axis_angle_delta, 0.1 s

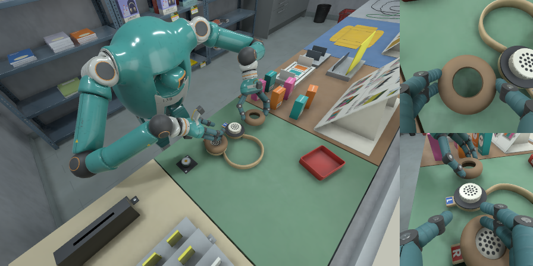R 435 -26 72, 18 81 -56, 98 -20 4, 39, tips 0 -29 145, 12 28 147, -12 28 146. L 480 162 45, 50 -31 -81, -53 -85 0, 77, tips 0 50 145, 12 -43 147, -12 -45 146. Base. Camera 775 -363 578, -54 41 -74, 68 73 -10

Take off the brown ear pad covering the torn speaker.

right position: 0.0 0.0 -1.9; rotation: -0.32 0.95 0.02 3.2; gripper: 4.6; thumb: 0.0 0.0 0.0; index: 0.0 0.0 0.0; middle: 0.0 1.4 0.4
left position: 0.3 0.1 -1.8; rotation: 0.59 0.80 -0.10 0.2; gripper: 6.2; thumb: 0.0 -1.7 -0.1; index: 0.0 1.4 -0.1; middle: 0.0 1.4 -0.1
